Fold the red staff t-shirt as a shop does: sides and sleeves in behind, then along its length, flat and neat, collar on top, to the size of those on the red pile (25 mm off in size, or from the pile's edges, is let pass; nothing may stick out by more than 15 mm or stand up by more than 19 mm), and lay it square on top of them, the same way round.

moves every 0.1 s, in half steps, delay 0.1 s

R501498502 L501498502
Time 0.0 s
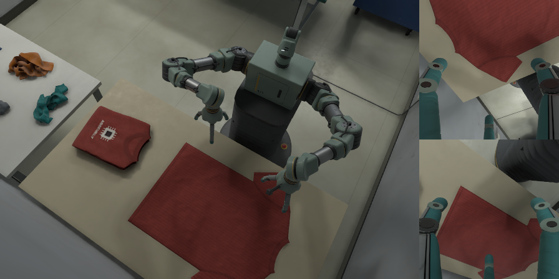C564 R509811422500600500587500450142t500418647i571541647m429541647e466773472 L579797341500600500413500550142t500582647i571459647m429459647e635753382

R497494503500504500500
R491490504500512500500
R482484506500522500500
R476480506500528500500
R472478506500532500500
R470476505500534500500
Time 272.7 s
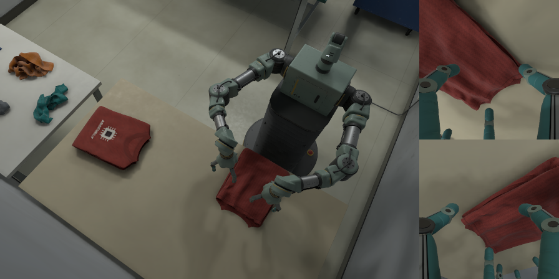C564 R528842381509599489599491494117t500433647i557533647m443533648e518797457 L571846346489599506563512423117t500567648i558467647m442467647e645793365

R475482554490502508500 L495498513500466498500
R475482554489502510500 L494498515502466499500t500503499
R475484552489500510500 L494498515502466499500t500501499i501500500
R478484550489500512500 L494498515502464499500
R478484548489500512500 L494500517500464498500
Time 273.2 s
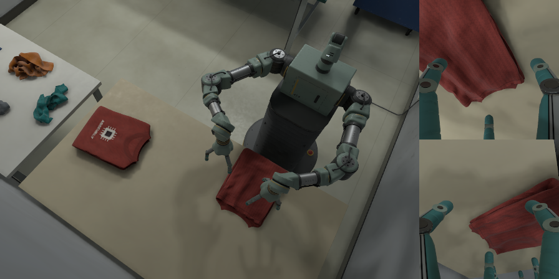C564 R522839392502598481600497493130t500427646i563537647m437537647e509796471 L570846348489599504580512442142t500582647i571459646m429459646e644791366

R478484546487502513500 L493500519501464496500
R479486544487502513500 L493500519501464496500
R481486543485502513500 L493500519501462496500
R484488541487500513500 L493502519500462498500
R484486539485500513500 L493502519500462498500
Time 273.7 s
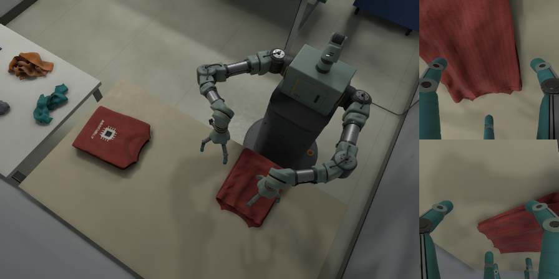C564 R516836402492595471600506492130t500427646i563537647m437537647e504797485 L568847352491600502594510467142t500581646i571459647m429459646e642789367

R485486537485500513500 L493502519502462499500
R485486536484502515500 L491504518502462499500
R485490536486502515500 L491504518502462499500
R488490534486502515500 L491506518500462498500
R486490532484500515500 L493506519500462498500
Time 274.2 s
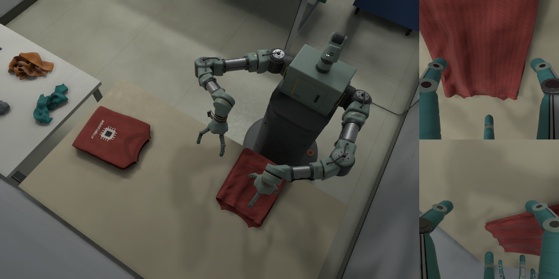C564 R512834410482590460598515491130t500427646i563537647m437537647e501799498 L565848356492600501600508496142t500581646i571459647m429459646e640787368

R489490528484500515500 L493506521500462498500e478490513
R490492526484500515500 L493506519501462496500e480490516
R492490525485502513500 L491506518502464499500e476492515
R492490525487502513500 L494508517502464499500
R492492523487500513500 L494510517500464498500
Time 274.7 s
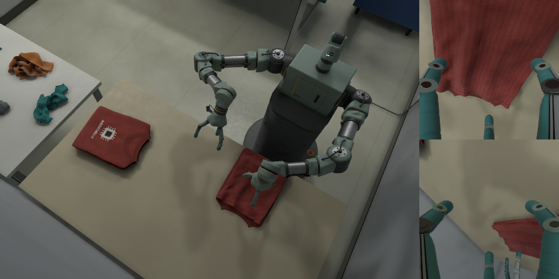C564 R508832417472581449596525487130t500427646i563537647m437537647e500803511 L563850360494600499596506528142t500581646i571459647m429459646e636784371

R493492521487500513500 L494510517501464496500
R493494521487500511500 L494512517500464498500
R495494519487502511500 L494512515502464499500
R496494517489500510500 L497514514500466498500
R497492514489500510500 L497514512500466498500
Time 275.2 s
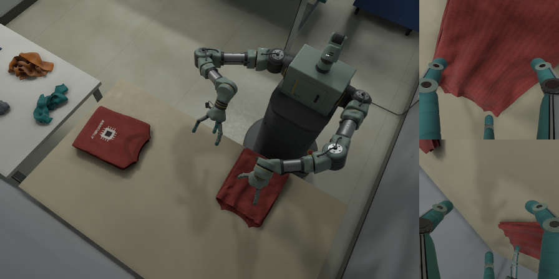C564 R506831421465574442594532484130t500427646i563537647m437537647e501805517 L561853363496600499586504551142t500581646i571459647m429459646e633783373

R497492512492500508500 L497516512500466498500
R500494510492502508500 L497516512502468499500
R500496510492502508500 L498518510502468499500
R500496508492500506500 L498520508502470499500
R501496506495500505500 L499522506500470498500
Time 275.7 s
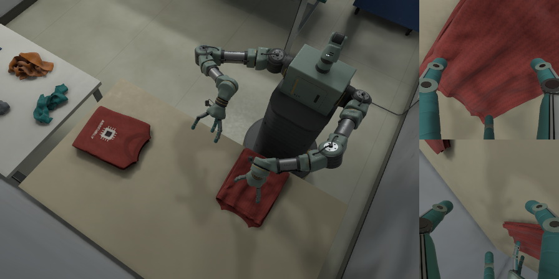C564 R505830423460567437591537481130t500427646i563537647m437537647e501806523 L559857366498600499570502571142t500581646i571459647m429459646e630784375

R501496506 L501522504500472498500
R501496502498500501500 L501520504500474498500
L504514501500482500500
L504506501500492500500
hold
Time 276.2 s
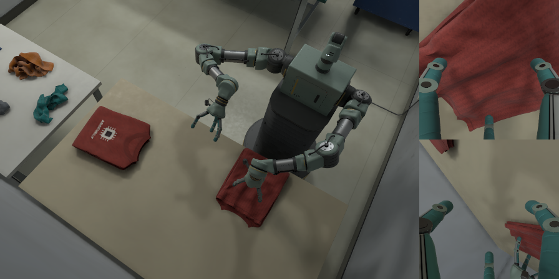C564 R504830424459564435590538480130t500427646i563537647m437537647e501807525 L559862367500600500554500584142t500581646i571459647m429459646e627786376

hold
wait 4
R504496499
hold
hold
hold
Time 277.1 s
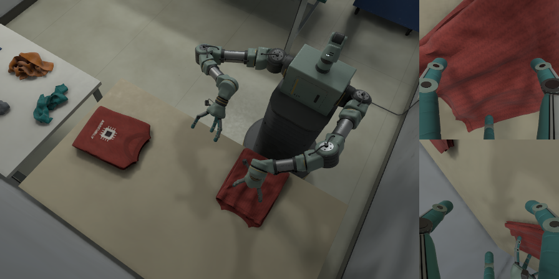C564 R504830424459564435590538480130t500427646i563537647m437537647e501807525 L559863366500600500553500585142t500581646i571459647m429459646e627786376

hold
L502502499
L502506499
L502512500
L504512501
L504512501
L504510501
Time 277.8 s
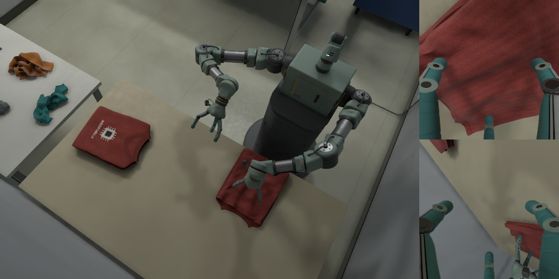C564 R504830424459564435590538480130t500427646i563537647m437537647e501807525 L559865366500600500553500584142t500581646i571459647m429459646e627788376

L504510501
L502512500
L502512500
L502510500
hold
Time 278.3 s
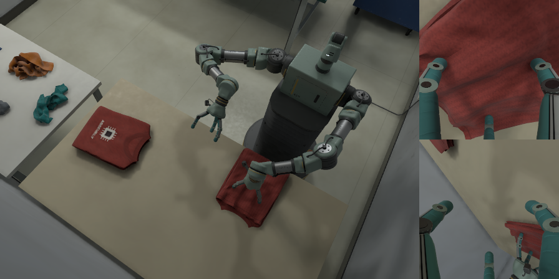C564 R504830424459564435590538480130t500427646i563537647m437537647e501807525 L559868366500600500553500585142t500581646i571459647m429459646e627790376

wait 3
L504498501
L504500501
L504504501
L504506501
L504506501
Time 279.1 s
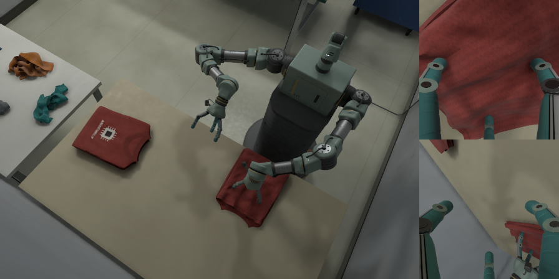C564 R504830424459564435590538480130t500427646i563537647m437537647e501807525 L559869366500600500553500585142t500581646i571459647m429459646e627790376

L502504500
L502504500
L502504500
L504504501
L502504500
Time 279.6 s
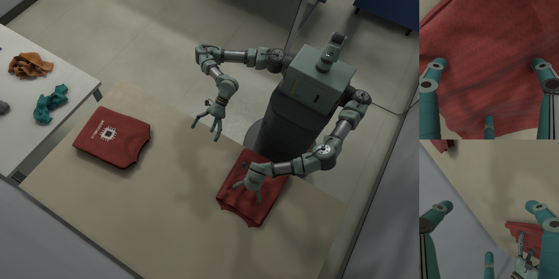C564 R504830424459564435590538480130t500427646i563537647m437537647e501807525 L559871366500600500553500585142t500582646i571459647m429459646e626792376

L502504499
L501502496
L499502494
L498502491t500500501
L497502489i499499500
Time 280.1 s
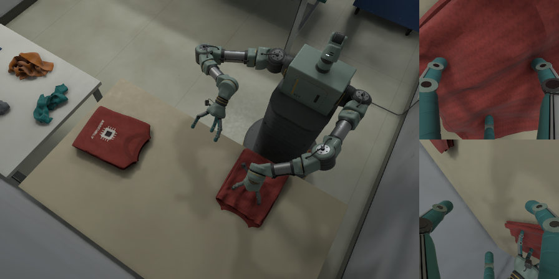C564 R504830424459564435590538480130t500427646i563537647m437537647e501807525 L558872365500600500553500585142t500582646i572460647m429459646e626793376

L497502487
L497502487500502500500
L497502485500508500500
L496502485500514500500t500498500
L496504483500518500500i499498500
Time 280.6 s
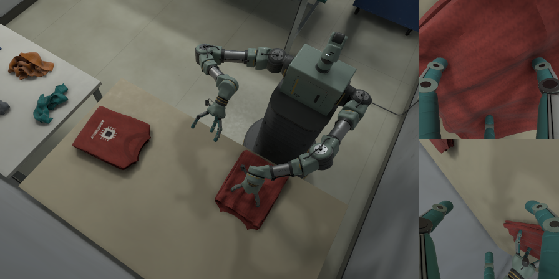C564 R504830424459564435590538480130t500427646i563537647m437537647e501807525 L557872362500600500555500583142t500583647i571460647m429460646e624795377

L496504483500520500500
L496502483500520500500t500498501m501499501
L496502483500522500500
L497504485500524500500m501498501
L497504485500524500500
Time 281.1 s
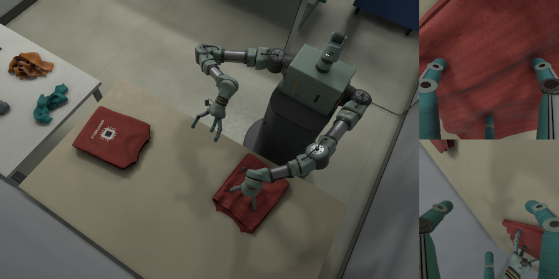C564 R504830424459564435590538480130t500427646i563537647m437537647e501807525 L555872359500600501567500574142t500582647i571458646m428459647e622798379

L497504487498526501500m502498500
L498504489500526500500i500501500
L500504492500528500500
L501504494500530500500m502499500
L501502496500530500500
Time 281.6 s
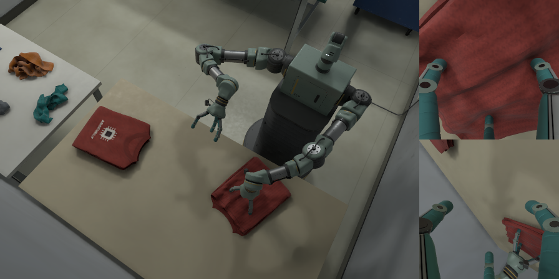C564 R504830424459564435590538480130t500427646i563537647m437537647e501807525 L554872356500600500580500560142t500582647i571458646m429459647e619801381

L502504499500532500500t500499500i500502501
L504504499500530500500
L506504501500532500500i500502501
L506502501500532500500i500502501
L505504503500532500500m502500500
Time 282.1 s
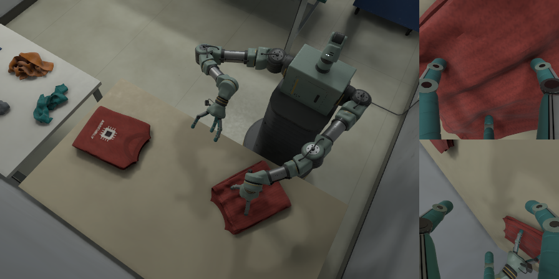C564 R504830424459564435590538480130t500427646i563537647m437537647e501807524 L554872355500600500591500541142t500581647i571458647m429458646e618802382

L505504503500532500500i500503501
L505504503500532500500
L505504503500534500500t500501500
L505504503500534500500
L505504503500534500500i499502500m501500501
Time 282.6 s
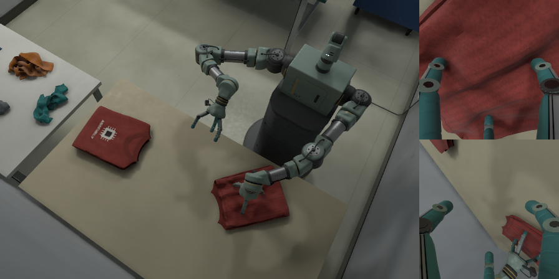C564 R504830424459564435590538480130t500427646i563537647m437537647e501807525 L554872355500600500598500519142t500582646i572459647m430459646e619803382

L506502501500532500500t500499500
L506504501500532500500i499502500
L506504501500532500500i499502500
L503504503500532500500
L503502503500532500500t500499501
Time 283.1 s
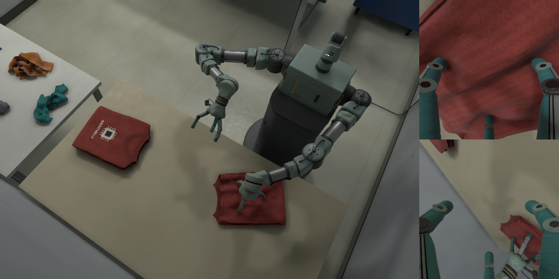C564 R504830424459564435590538480130t500427646i563537647m437537647e501807525 L554872355500600500600500496142t500582646i571459646m429459647e619804382

L505504503500530500500
L505504503500530500500
L505504503500530500500i499501501
L506504501500528500500
L506504501500528500500m501499500
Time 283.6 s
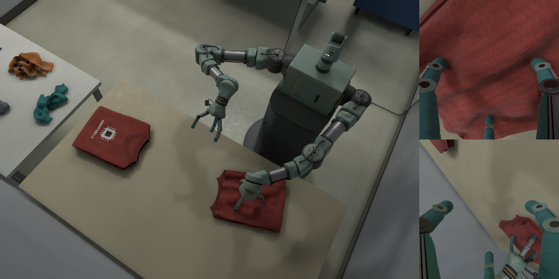C564 R504830424459564435590538480130t500427646i563537647m437537647e501807525 L553872355500600500597500475142t500582647i571459646m429459647e619805382

L506504501500526500500
L505504503500526500500
L505504503500524500500
L505504503500524500500
L506504501500522500500i500502501
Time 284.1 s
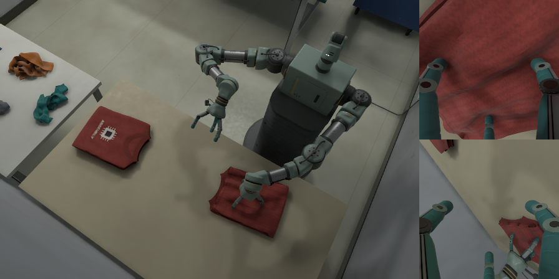C564 R504830424459564435590538480130t500427646i563537647m437537647e501807525 L554872355500600500591500458142t500582647i571459646m429459646e619805381

L504502501500520500500
L504502501500518500500m501498501
hold
L506504501
hold
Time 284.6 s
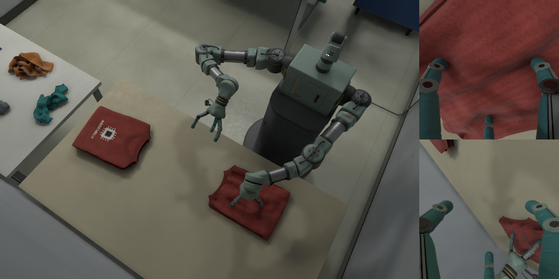C564 R504830424459564435590538480130t500427646i563537647m437537647e501807525 L553872355500600500585500447142t500582647i571459647m429459647e619806382

hold
Lt500500499
hold
Lm502500499
hold
hold
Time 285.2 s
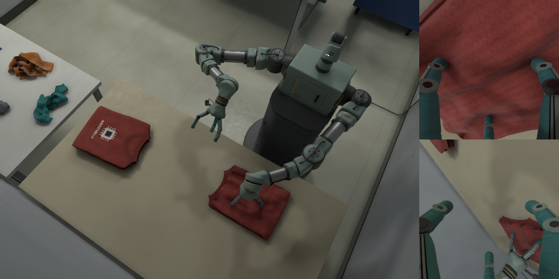C564 R504830424459564435590538480130t500427646i563537647m437537647e501807525 L554872355500600500585500447142t500582646i571459647m429459647e619806382

Li499503500
hold
Lt500500501m501500501
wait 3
L506504501500504500500
L506504501500510500500
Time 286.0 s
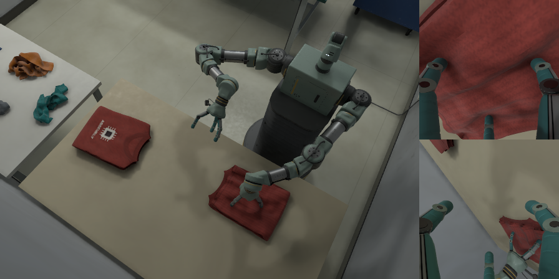C564 R504830424459564435590538480130t500427646i563537647m437537647e501807525 L554872355500600500585500447142t500582647i571460646m429459646e619806382

L506502501500516500500i499501501m501500501
L505504503500520500500
L505504503500522500500
L505504503500524500500
L506504501500526500500i499502501
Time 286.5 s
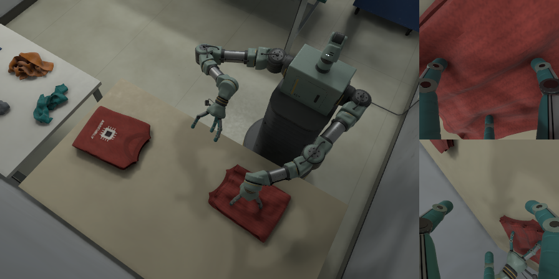C564 R504830424459564435590538480130t500427646i563537647m437537647e501807525 L554872355500600500579500439142t500582647i571459646m429459647e619806382

L506504501500526500500
L506504501500528500500m502499500
L506504501500528500500
L505504503500530500500
L505504503500530500500
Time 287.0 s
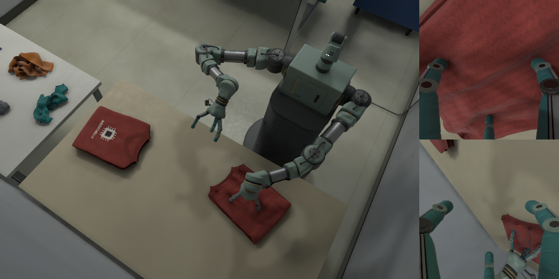C564 R504830424459564435590538480130t500427646i563537647m437537647e501807525 L554872355500600500567500425142t500582647i571459647m429460647e619807381

L505504503500532500500
L506504501500532500500m501498500
L506504501500532500500t500499500
L506504501498534500500
L504504501500534500500
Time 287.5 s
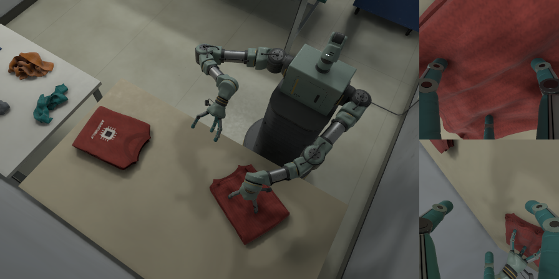C564 R504830424459564435590538480130t500427646i563537647m437537647e501807525 L554872355500600500546500411142t500582647i571459647m429459647e619808381

L504502501500534500500
L506502501500534500500
L505504503498534500500i500502501
L506504501500534500500
L506504501500534500500
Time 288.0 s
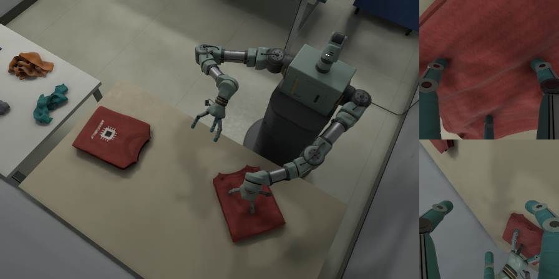C564 R504830424459564435590538480130t500427646i563537647m437537647e501807525 L554872355500600500526500403142t500582647i571459647m429459647e619808382

L506504501500536500500
L505504503500536500500m500499500
L505504503500534500500
L507504506500534500500i499503500
L510504511500532500500
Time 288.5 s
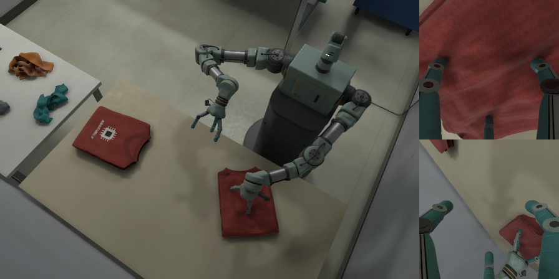C564 R504830424459564435590538480130t500427646i563537647m437537647e501807525 L554872355500600500501500400142t500581647i571459647m429459647e619809382

L513504513500532500500
L515504514500532500500m501500500
L515504516500532500500
L514502518500530500500t500499501
L516502520500528500500t500498501i501501500
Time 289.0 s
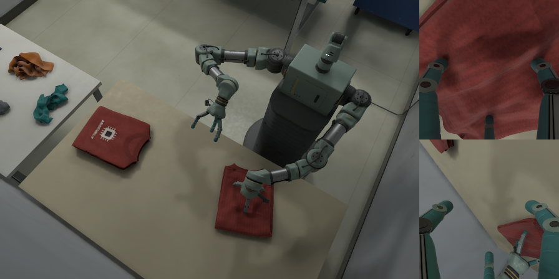C564 R504830424459564435590538480130t500427646i563537647m437537647e501807525 L555872357500600500478500402142t500582646i570460647m429460646e623810379

L516504520500528500500
L518504521500528500500i501500500m501498501
L519504523500526500500
L521504524500524500500i500499500
L521504524500522500500i500499500
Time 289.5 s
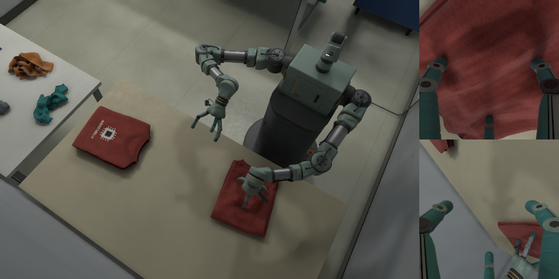C564 R504830424459564435590538480130t500427646i563537647m437537647e501807525 L558872361500600500459500409142t500582647i571460647m429459647e627811376

L521504526500522500500
L521504526500518498500
L520504528500512498500m501498500
L520504528i500499500m501498499
L522504528
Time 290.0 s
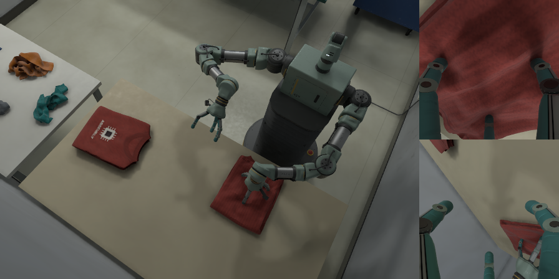C564 R504830424459564435590538480130t500427646i563537647m437537647e501807525 L561872366500600500447500415142t500581647i571460647m429459647e632812373

L522504528
L522504528
L522504530
L522504530
L522504530m500499500
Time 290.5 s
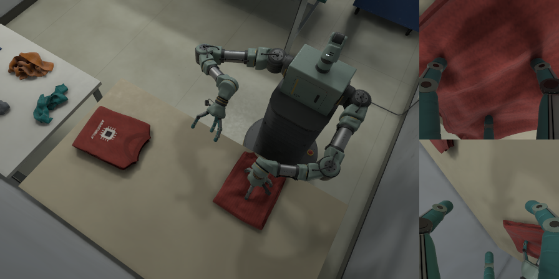C564 R504830424459564435590538480130t500427646i563537647m437537647e501807525 L565872372500600499446500416142t500581647i572459646m429459646e636812370

L522504528
L522504528
L522504528i499499500
L522504528
L520504528m501500500
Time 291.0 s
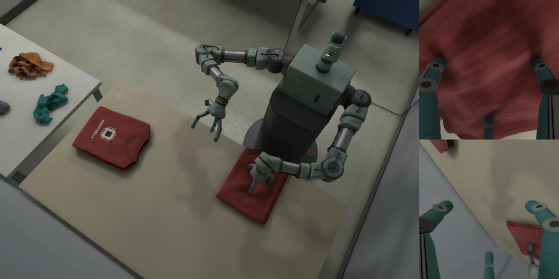C564 R504830424459564435590538480130t500427646i563537647m437537647e501807525 L569872378500600499446500416142t500581647i572459646m429459646e639811368

L520504528
L521504526
L521504526i499499501
L519504523m500499501
L519504523
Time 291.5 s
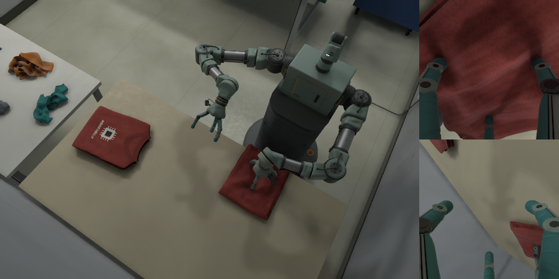C564 R504830424459564435590538480130t500427646i563537647m437537647e501807525 L572872383500600499446500416142t500582647i572459647m429459646e641811367

L517504523
L517504523i498500500
L516504520
L516504518
L515504516
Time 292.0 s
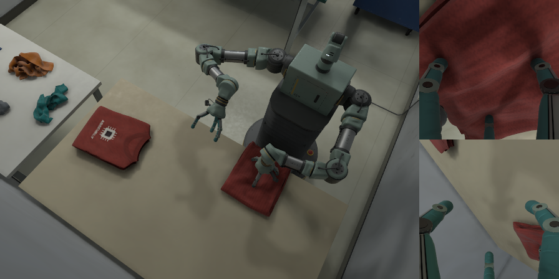C564 R504830424459564435590538480130t500427646i563537647m437537647e501807525 L575872388500600500446500416142t500582647i570459647m429459647e642810366

L515504516m501499500
L513504515i500499500
L511504513500502500500
Lm501499499
hold
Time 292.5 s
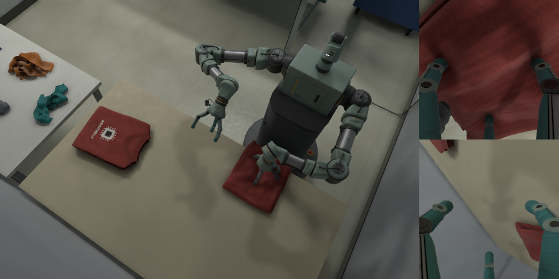C564 R504830424459564435590538480130t500427646i563537647m437537647e501807525 L577872390500600500446500416142t500582647i571459647m429459647e643810366

hold
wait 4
Lm501499501
Rt500496500i503502499m497502500 L503500503
Rt500492501i508504500m492504500 L503486503
Rm493504500 L503470503
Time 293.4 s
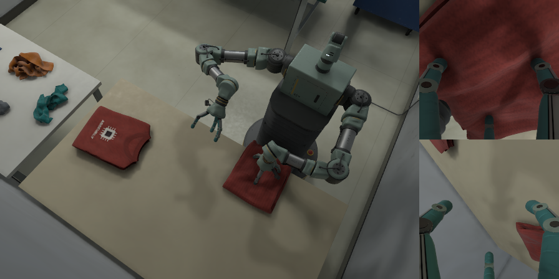C564 R504830424459564435590538480138t500423647i567539647m433539647e501807525 L577871391500600500446500416142t500581647i571459647m429459647e643809366

Rt500495500 L504456501i500501500
L504450501t500501500i500501500
L504454499499496506500
L506460499498490510500m499501500
L507466496497486514500
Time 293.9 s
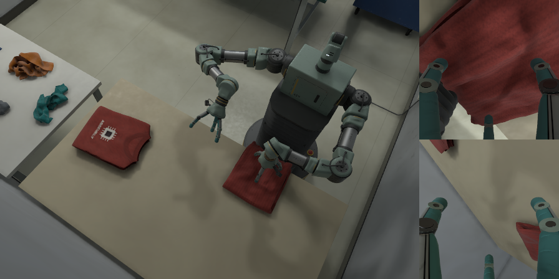C564 R504830424459564435590538480142t500418646i571541647m429541646e501807525 L577863391498600499447498416142t500582647i570459647m430458647e643803366

R504498499 L510468494496486516500
R509498496500500502500 L513470489496486517500
R516500492 L515470487496486517500
R522502485500502502500 L518472484495484519500
R525502481500502502500 L519472482495484519500
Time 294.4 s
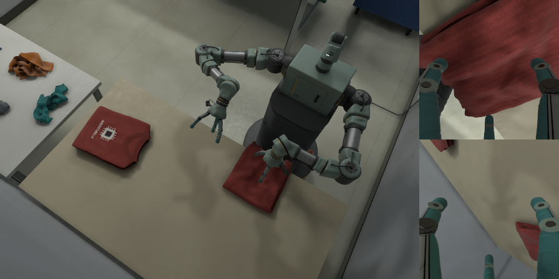C564 R506830423458564435590538480142t500418646i571541647m429541646e501807523 L579857388487599495457490410142t500582647i570459647m429459647e650800363

R528504480 L522474479495482519500
R530504478499502504500 L522474477495484519500
R532506477 L525476475495482519500
R535506476499502504500 L525478475495484521500
R537506474 L525480473495482521500
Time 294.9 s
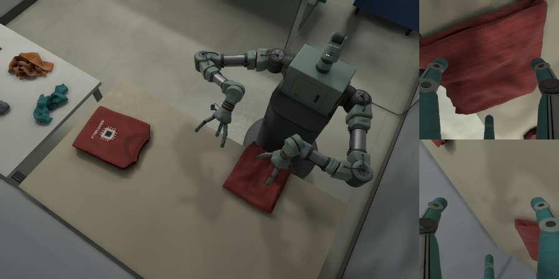C564 R511832418456563435589540478142t500418646i571541647m429541646e501808515 L583851383473596489472481406142t500582647i570459647m429459647e661799360

R538506472499502504500 L523480475495482521500
R538506472 L523482475495482519500
R538506472499502504500 L520484476495482519500
R540506473 L520484478495482521500
R540508471500502502500 L517482480494480523500
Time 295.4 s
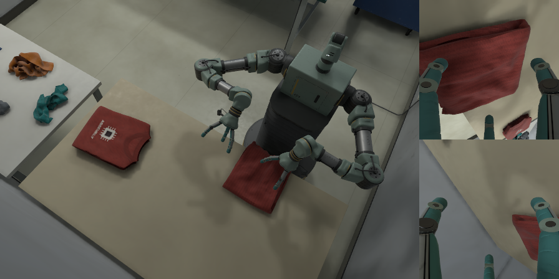C564 R519834412454561436588542477142t500418646i571541647m429541646e501810503 L587848377460590481488474404142t500582647i570459647m429459647e672800358

R540508471500502502500 L517482481494480525500
R540508471499502504500 L514484483494480525500
R540508473499502504500 L512486482494480525500
R540508473499502504500 L512488484494478523500
R538506472 L510488484494478523500
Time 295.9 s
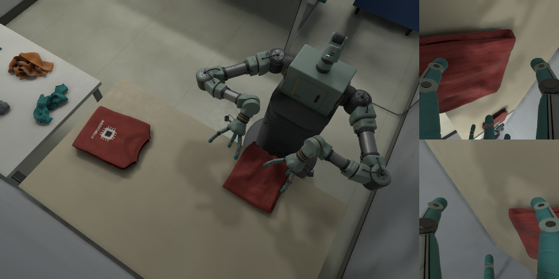C564 R528836404451560436586544475142t500418646i571541647m429541646e504811487 L590844372447579468511469405142t500582647i570459647m429459647e683804358

R537506474499502504500 L512488484494480523500
R535506474 L510488486494482523500
R535506476497502503500 L510488486495482521500
R532506477498502501500 L507492487495482519500
R532506479500502502500 L507492487493482519500
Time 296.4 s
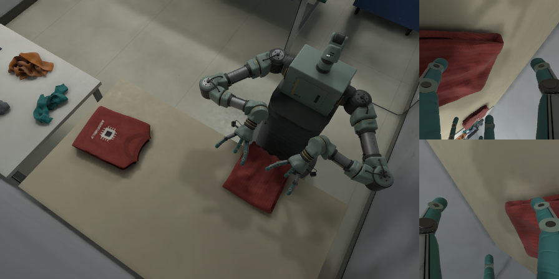C564 R536838398449558436585545474142t500418646i571541647m429541646e508812475 L592841368440568457530469410142t500582647i570459647m429459647e687809358

R529506480500502502500 L507494489493484519500
R527504482500502502500 L507494489494484517500
R524502485 L506494491496486516500
R519502488500502502500 L504494491496488516500
R514500493
